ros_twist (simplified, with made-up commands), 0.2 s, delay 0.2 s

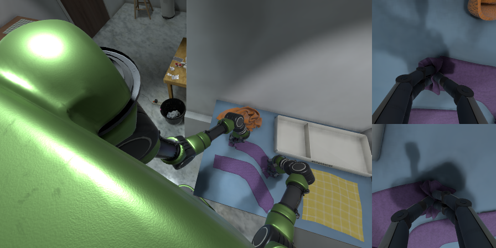R 554 -156 19, -1 -2 -100, -53 -85 2, 0, tips 0 -9 145, 12 5 147, -12 4 147. L 559 89 20, 0 2 -100, 44 -90 -2, 0, tips 0 7 147, 12 -7 148, -12 -8 148. Base. Head 44 62. Camera 79 45 942, 34 33 -88, 70 -72 0

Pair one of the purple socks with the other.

right_twist: {linear: {x: 0.005, y: 0.003, z: 0.048}, angular: {x: 0.00, y: 0.00, z: 0.00}}
right_gripper: {position: 0.000}
right_thumb: {thumb_x: 0.000, thumb_y: 0.000, thumb_z: 0.000}
right_index: {index_x: 0.000, index_y: 0.000, index_z: 0.000}
right_middle: {middle_x: 0.000, middle_y: 0.000, middle_z: 0.000}
left_twist: {linear: {x: 0.005, y: 0.003, z: 0.051}, angular: {x: 0.00, y: 0.00, z: 0.00}}
left_gripper: {position: 0.000}
left_thumb: {thumb_x: 0.000, thumb_y: 0.000, thumb_z: 0.000}
left_index: {index_x: 0.000, index_y: 0.000, index_z: 0.000}
left_middle: {middle_x: 0.000, middle_y: 0.000, middle_z: 0.000}
cmd_vel: {linear: {x: 0.000, y: 0.000}, angular: {z: 0.00}}
head: {pan: 0.00, tilt: 0.00}
